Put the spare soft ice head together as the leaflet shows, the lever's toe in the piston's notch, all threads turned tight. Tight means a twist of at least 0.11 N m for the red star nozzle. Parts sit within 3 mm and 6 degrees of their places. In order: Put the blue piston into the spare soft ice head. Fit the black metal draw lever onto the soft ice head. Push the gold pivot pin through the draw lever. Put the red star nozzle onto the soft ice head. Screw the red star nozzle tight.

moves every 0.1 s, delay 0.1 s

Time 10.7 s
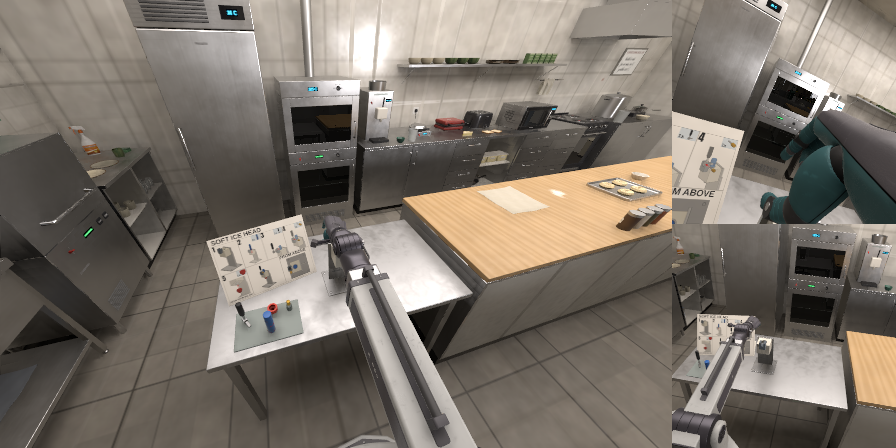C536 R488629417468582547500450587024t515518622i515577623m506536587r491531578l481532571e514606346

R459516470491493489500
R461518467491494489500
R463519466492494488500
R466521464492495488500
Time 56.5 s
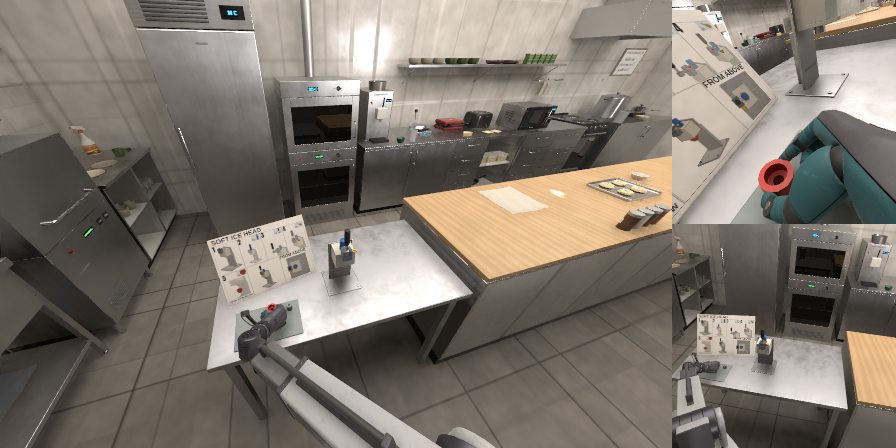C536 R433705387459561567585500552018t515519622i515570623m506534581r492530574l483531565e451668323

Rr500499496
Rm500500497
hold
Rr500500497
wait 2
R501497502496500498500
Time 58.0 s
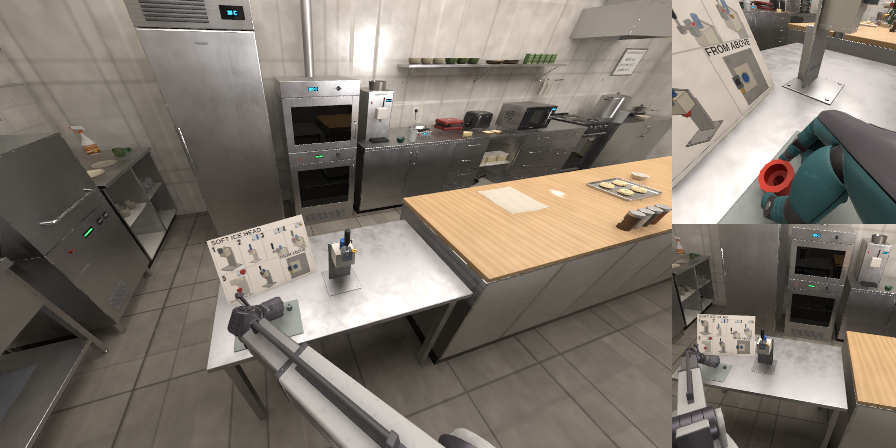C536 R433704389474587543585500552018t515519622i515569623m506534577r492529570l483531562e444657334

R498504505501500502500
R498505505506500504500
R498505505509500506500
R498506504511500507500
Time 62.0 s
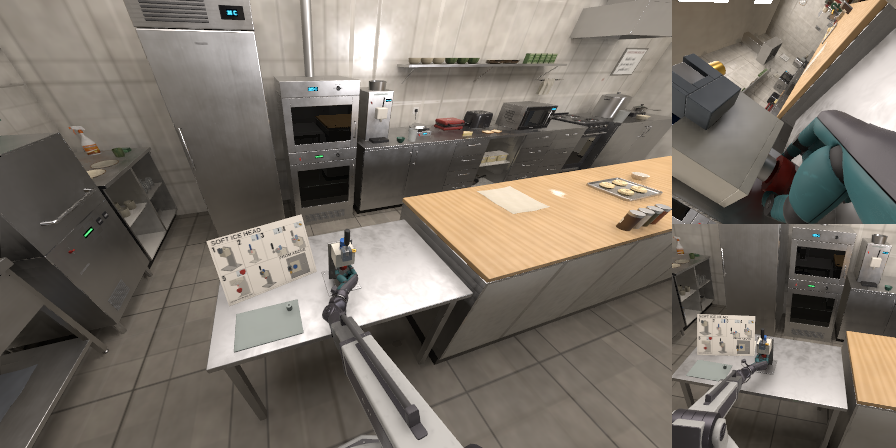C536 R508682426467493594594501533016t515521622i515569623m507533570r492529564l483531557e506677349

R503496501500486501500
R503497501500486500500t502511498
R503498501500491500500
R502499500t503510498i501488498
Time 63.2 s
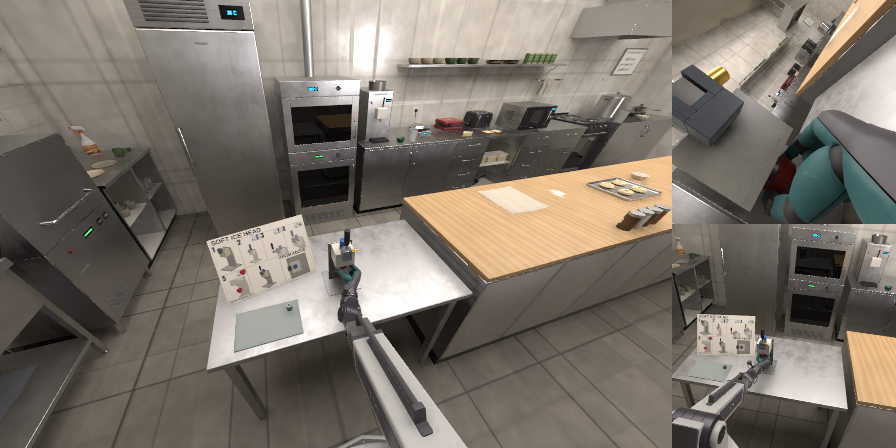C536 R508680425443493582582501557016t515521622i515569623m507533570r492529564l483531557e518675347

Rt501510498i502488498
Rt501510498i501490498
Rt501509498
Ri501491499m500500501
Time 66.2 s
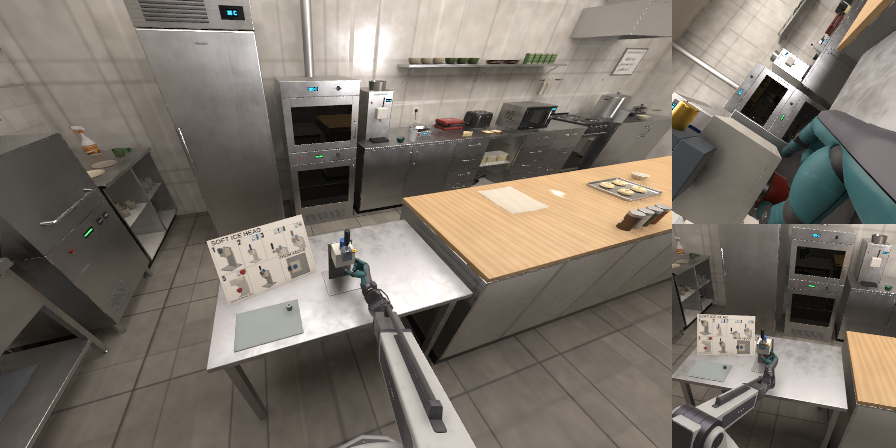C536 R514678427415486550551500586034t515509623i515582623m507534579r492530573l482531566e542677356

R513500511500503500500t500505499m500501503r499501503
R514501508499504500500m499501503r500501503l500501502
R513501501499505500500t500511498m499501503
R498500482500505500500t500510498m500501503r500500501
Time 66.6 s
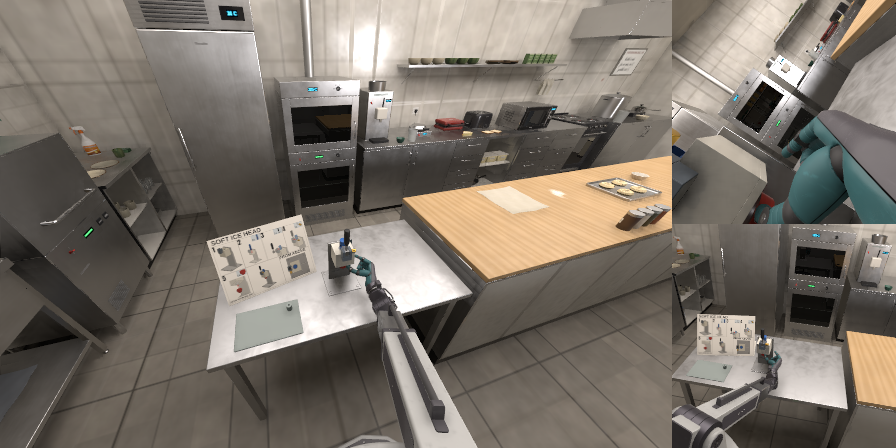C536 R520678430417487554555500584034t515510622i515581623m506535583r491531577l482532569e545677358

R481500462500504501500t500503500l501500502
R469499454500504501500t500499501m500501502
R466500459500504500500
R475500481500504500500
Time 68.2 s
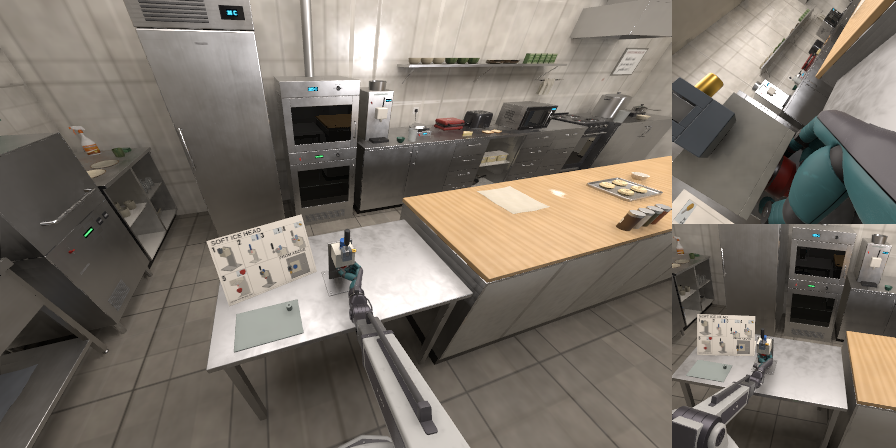C536 R508679426430486570571500570030t515514622i515581623m506537587r491531578l482532571e527677350

R514500494500504500500
R516500494499504501500
R517500498499503501500t500505499
R516500503500503500500t500506499
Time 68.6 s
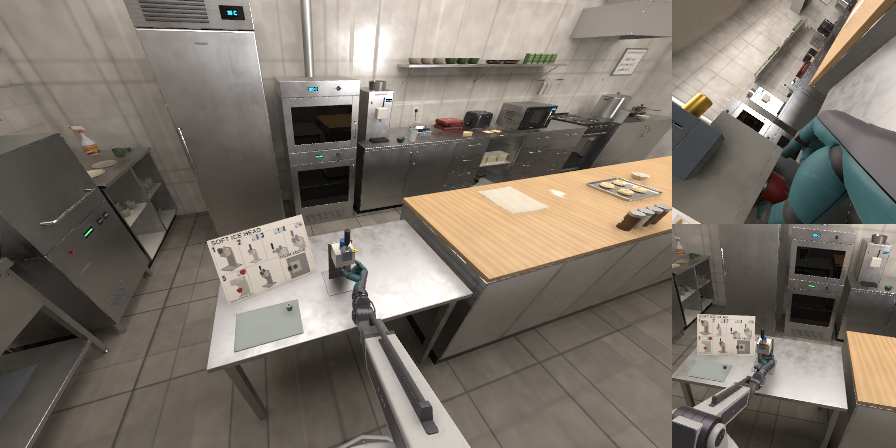C536 R514678425435486574575500566034t515510623i515580623m506537587r491531578l482532571e529677349

R516500506500504500500t500507499
R516501504500505500500t500509498
R512501498500505500500t500512498
R491501484500505500500t500510498
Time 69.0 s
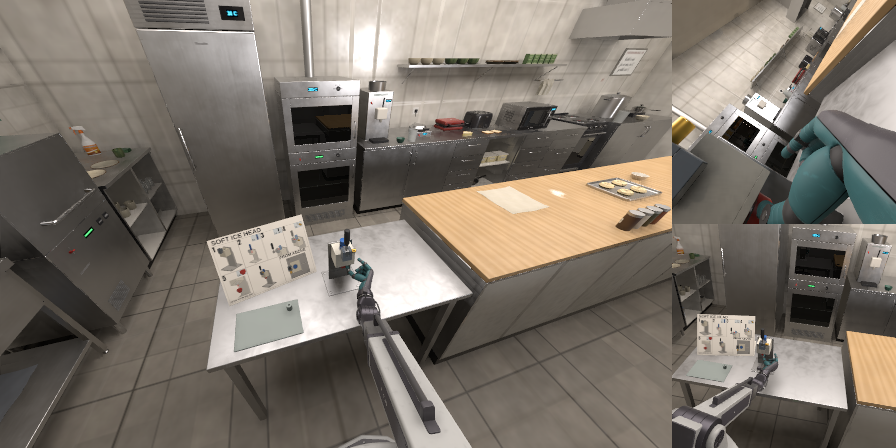C536 R520678426438487577578500562030t515514622i515580623m506537587r491531578l482532571e532677349

R469500469500504500500t500500501
R456499466500504500500t500496501
R455499472500504500500
R470500491500503500500
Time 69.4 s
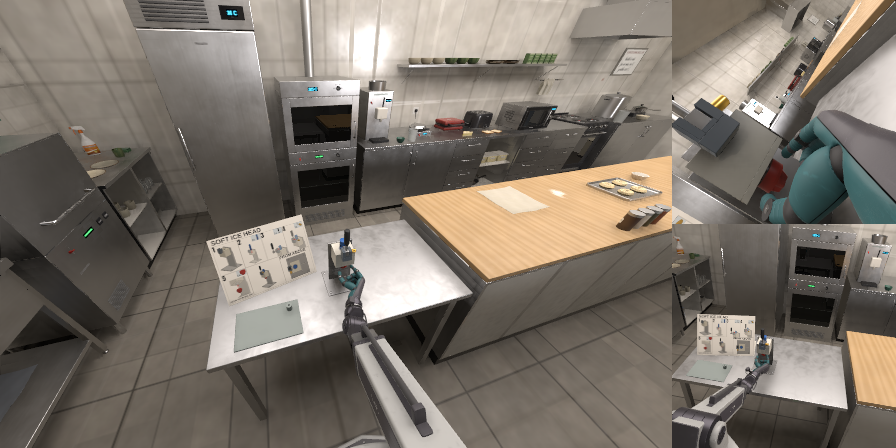C536 R508678414443487581582500557028t515516622i515580623m506537587r491531579l482532571e522676338

R489501508500503500500
R504501515500503500500
R510500514500503500500
R509500517500503501500i499503500
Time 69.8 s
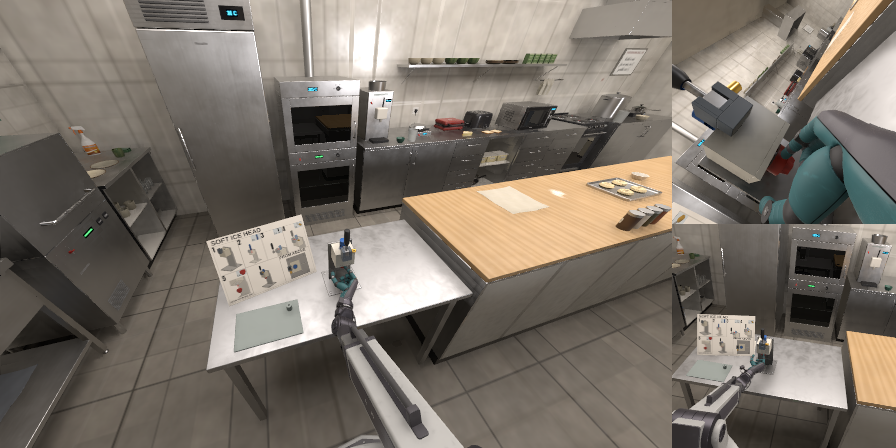C536 R504679415448487584585500553029t515514622i515579623m506537587r491531579l482532571e514676338

R505500519500503501500
R499500519500503500500
R496500518500503500500
R502500512500503500500
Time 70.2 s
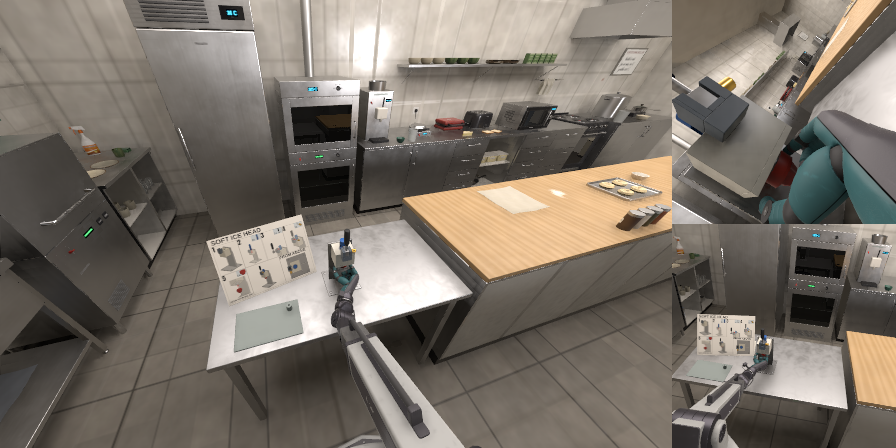C536 R506678421451486586587500549031t515514622i515584623m506537587r491531579l482532571e513677344

R509500506500503500500i500497500
hold
R504500500500501500500
hold
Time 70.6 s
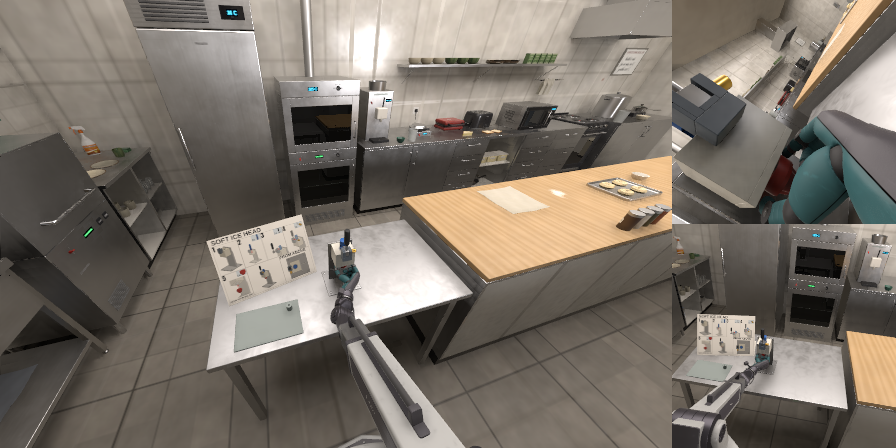C536 R508679424455486588589500546030t515514622i515581623m506537587r491531579l482532571e512677347

R501500501
R501500502
R504499505
R508499506500501500500
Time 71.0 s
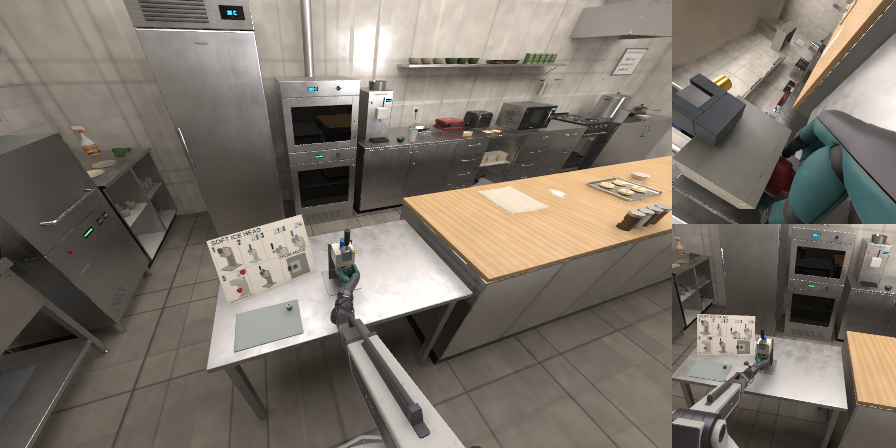C536 R508679425455486588589500545030t515514622i515581623m506537587r491531579l482532571e512677348

R509499501
R510500493500502500500
R512500491
R514500492t500503500
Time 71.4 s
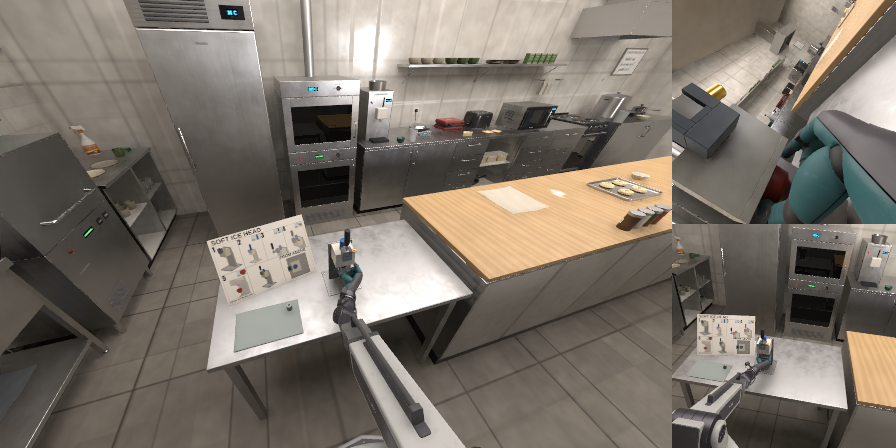C536 R511678424456486589590500544032t515511622i515581623m506537587r491531579l482532571e514677347

R511500490500501501500t500504499
R503501486
R483501483500501500500t500502500
R469500484
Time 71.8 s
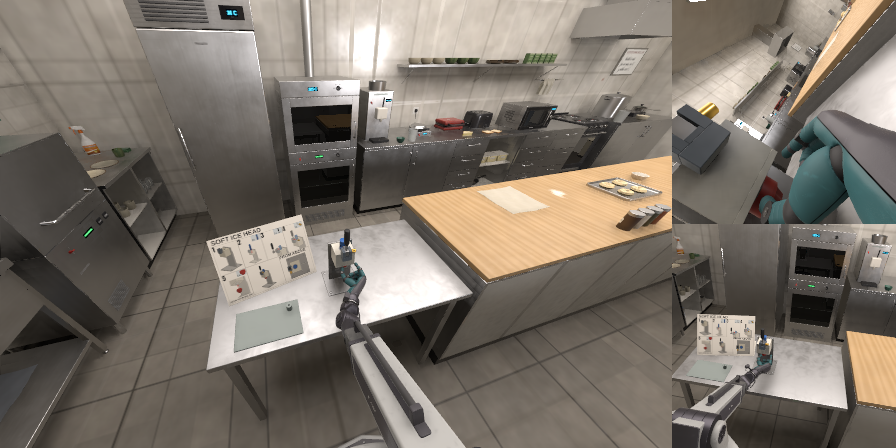C536 R513678418458486590590500543029t515515621i515581623m506537587r491531579l482532571e517676343

R474500495500501500500t500499500
R487500508500501500500t500499500
R498500515500501500500
R503500517500501500500
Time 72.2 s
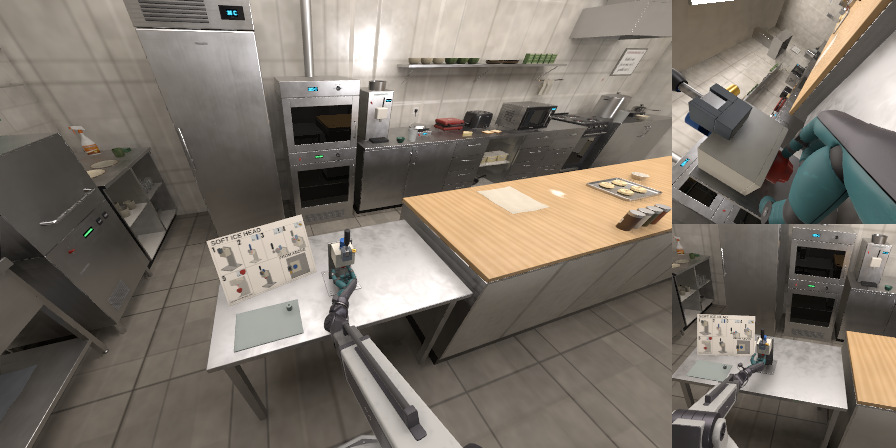C536 R505678417460486590591500541031t515514622i515583623m506537587r491531579l482532571e508676341

R501501518
R498501517499501500500
R502500513i500496500
R509500506
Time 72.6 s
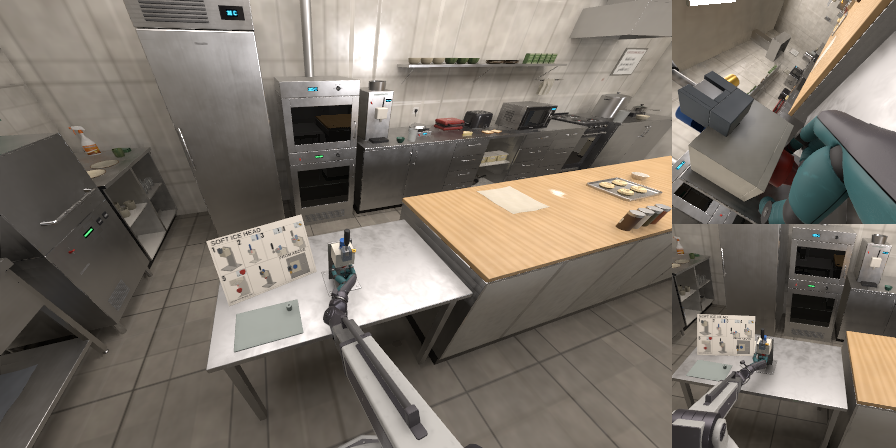C536 R505678424461486591592500539031t515514622i515584623m506537587r491531579l482532571e507677347

R509500501500500500500
R505500500i500500501
hold
hold
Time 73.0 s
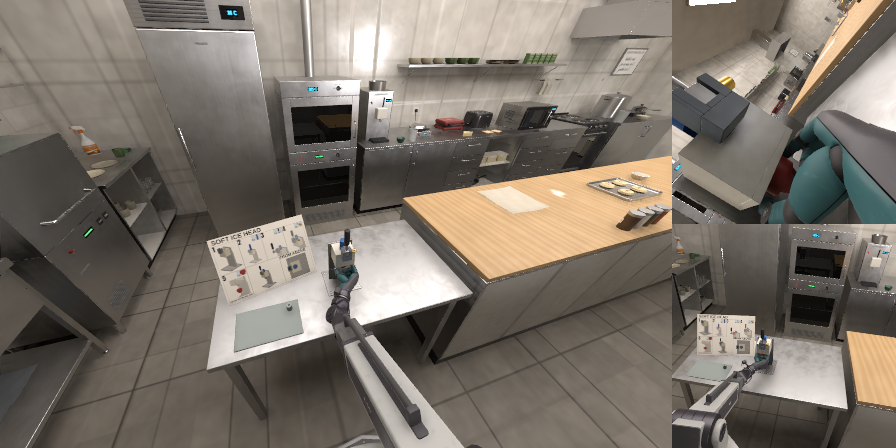C536 R507678424461486591592500539030t515514622i515581623m506537587r491531579l482532571e509677348

R501499501t500501500
R501498502t500504500i500496500
Rt500508500i500493500
Rt500510500i500493500
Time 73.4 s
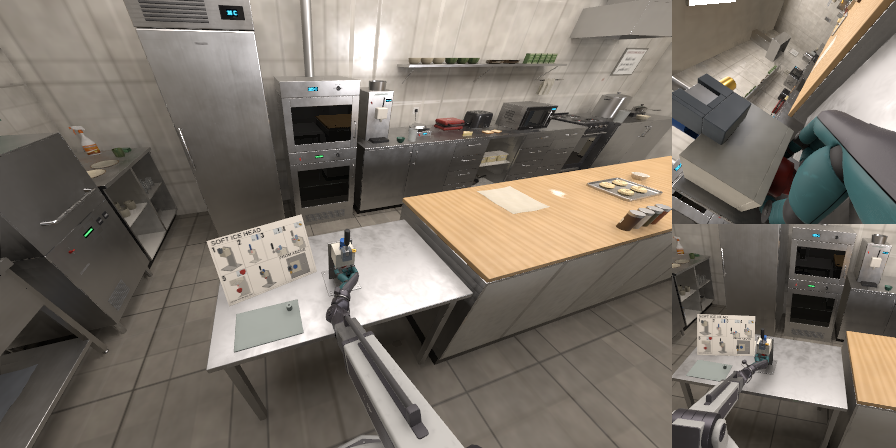C536 R507678424461486591592500539028t515515622i515580623m506537587r491531579l482532571e509676348

Rt500508500i500493500
R501500501500499500500t500501500i500493500
R503500501500492501500t500498499i500491499r500500499l500500499
R504500502500485501500t501507497i502483497m500498496r500499496l501499497
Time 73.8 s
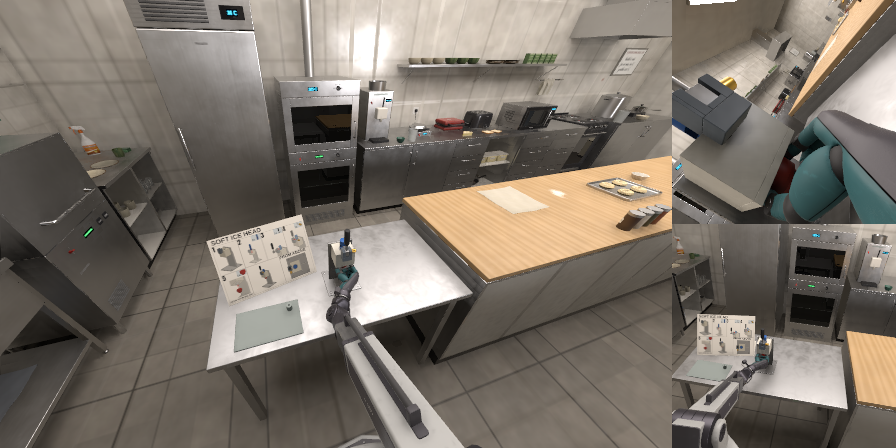C536 R507678425460486591591500540019t515521622i515573623m506537587r491531579l482532571e509676348

R504500503500481500500t502517495i503477495l501499496
R503500503500480500500t502518495m500498496r500499496l502499496
R502500502500479500500t502521494i503477495m500498496r500499496l502500496
R502500502500479500500m500498496r500499496l502500496
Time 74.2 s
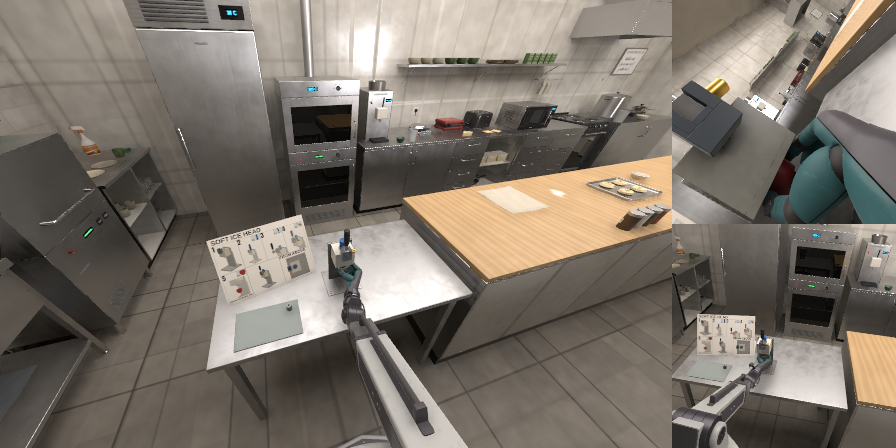C537 R509682423438486577578500563017t515521621i515569623m506535583r492530575l483531566e522680346

R502500503500480500500m500499496r500499496l501499496
R502500503500481499500m500499496r500499496l500499496
R501501502500487499500t503519495m500499496r500499496l500499496
Ri503479495m500499496r500499496
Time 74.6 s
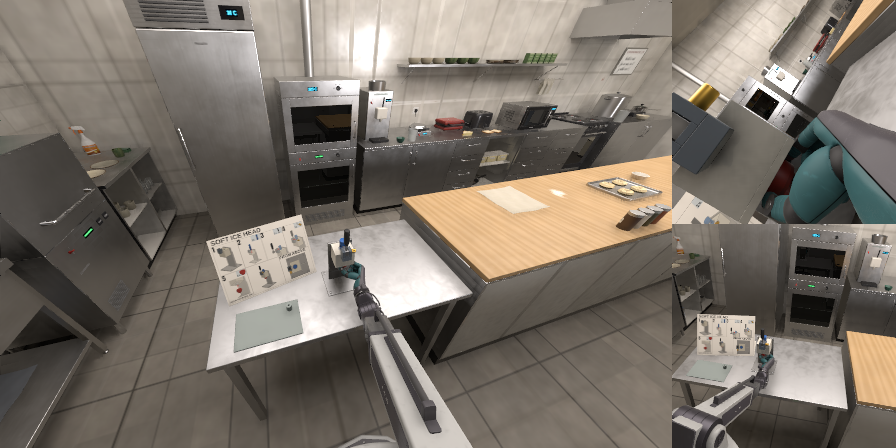C537 R509682423420486558559500581017t514519622i515568623m506533578r492529570l483530560e534680349

R498500500500497500500t502519495i503481496m500499496r500499496l500501498
Rt502518495i503482496m500499496r500500496
Rt502521494m500500496l500501499
Rt502516496i502485497m500500498
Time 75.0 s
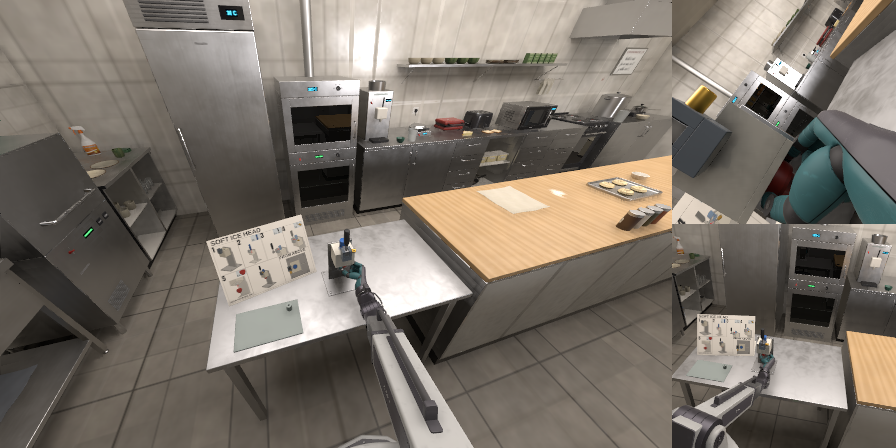C537 R510682423419486557557500582017t515519622i515569623m507532573r492528566l483531557e536680350

R497501501t500505499i500495499m500500501r500500501
Rt500499500i499500500m500500502l500499501
Rm500500502
R498501501t500498500i500499500
R501501500499499499500t500498500i501499500
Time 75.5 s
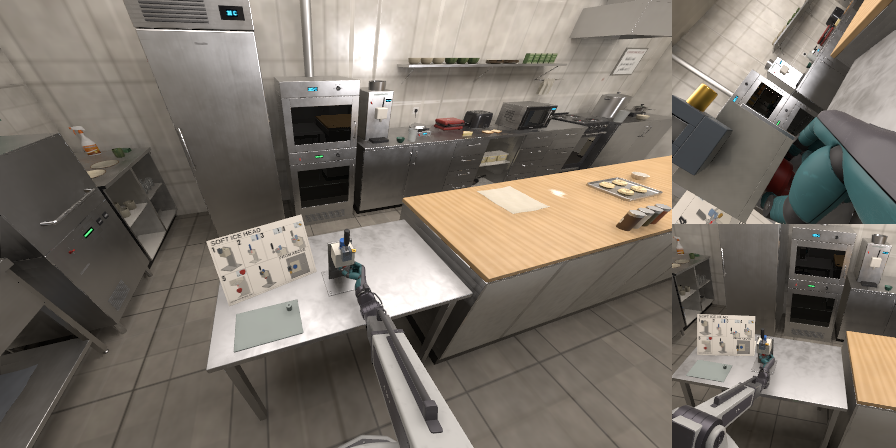C537 R509682423418486556557500582019t515519622i515572623m507532573r492528567l483531557e536681350

R503501499498500497500t500496500i501500500
R506501497497500496500t500494500i500506500m500501503r500500503l500500502
R510501494497500495500t500493500i500511499r500502505l500501508
R517500489497500495500t500492500i500512499m500503509r500501506l500501507
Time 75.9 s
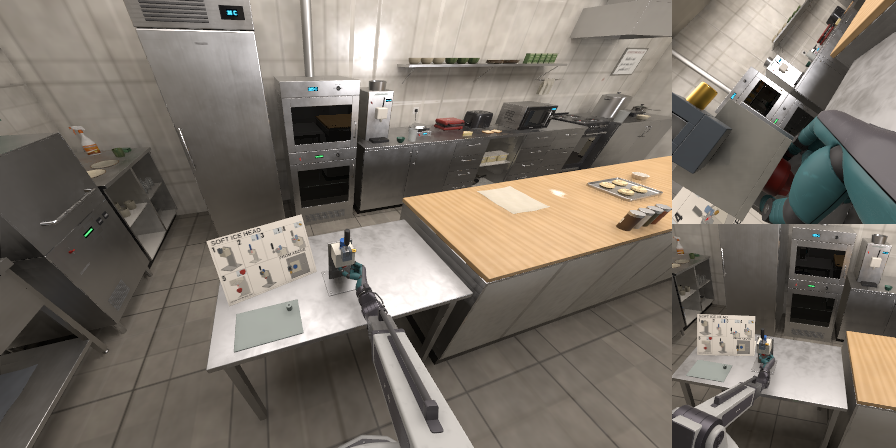C536 R509678425418489556556500583022t515516622i516574623m507532574r492528567l483530558e537675352

R522499486498500496500t500496500i500507500r500501505l500501506
R525498485498500497500t500499500m500503508
R525498484498500498500t500502500m500502505r499501503l500501502
R525500483498500498500l500501502
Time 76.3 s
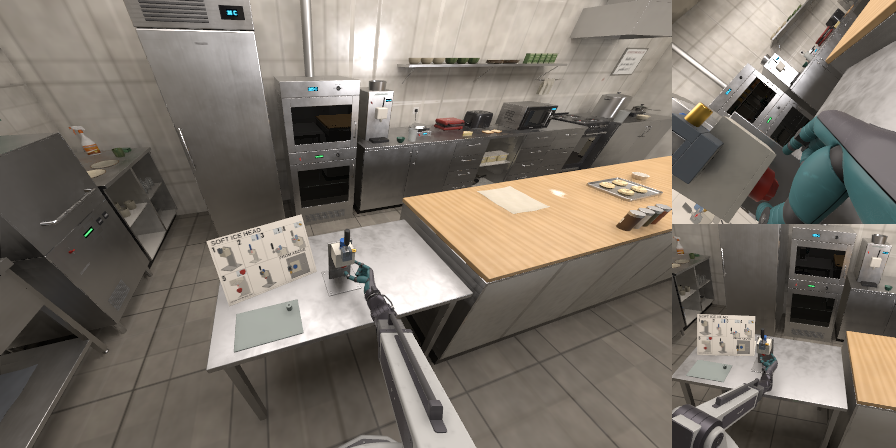C536 R518679419417497556556500583037t515508622i515586623m507535583r492530574l483531566e544672346

R526501483498500497500r500501502l500501502
R527501483498500497500r500501502l500501502
R526501484l500501502
R516501491499500499500l500500503
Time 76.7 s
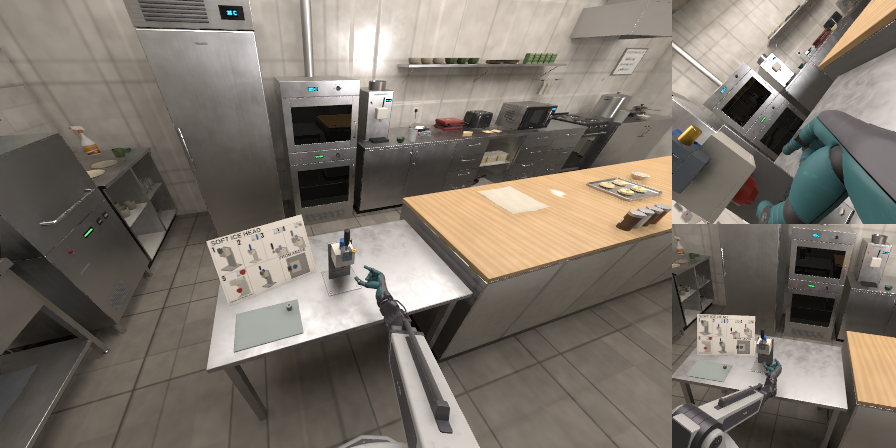C536 R527679412417502556556500583036t515510622i515586623m507536586r491531577l482532568e552669338

R506501498l500500502
R501501501
Rl500500501
hold
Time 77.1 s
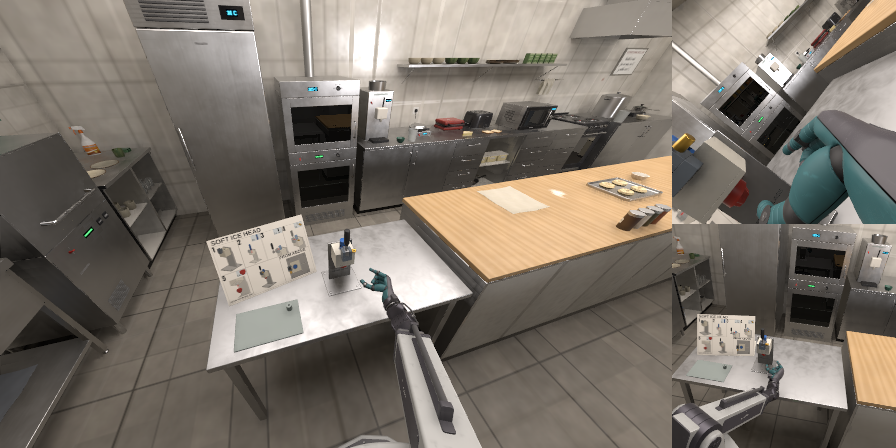C536 R533679409417504556556500583036t515510622i515586623m507537586r491531579l482532570e556669336

hold
hold
hold
hold
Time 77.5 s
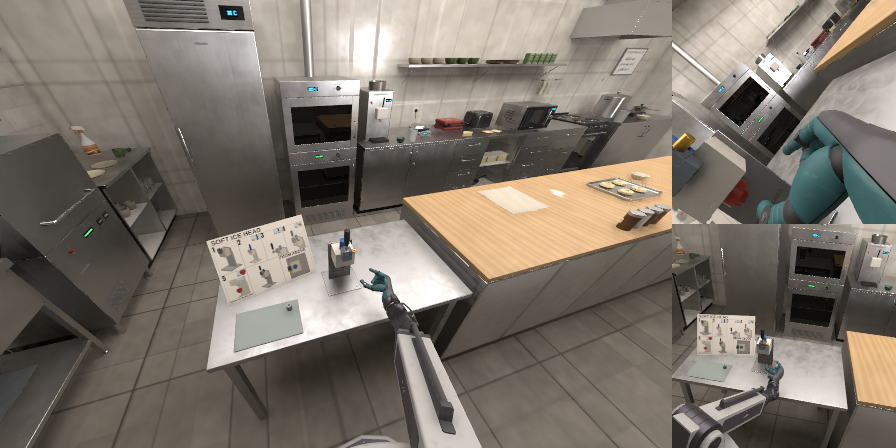C536 R533679409417504556556500583036t515510622i515586623m507537586r491531579l482532570e555669336

hold
hold
hold
hold
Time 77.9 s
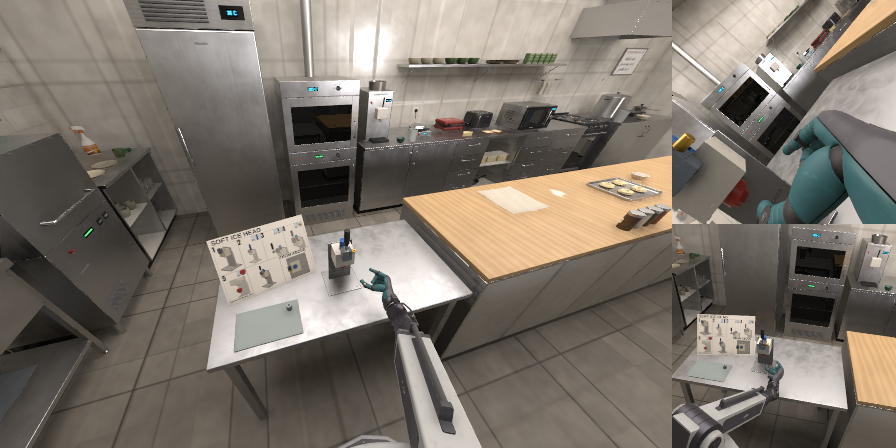C536 R533679409417504556556500583036t515510622i515586623m507537586r491531579l482532570e555669336

done
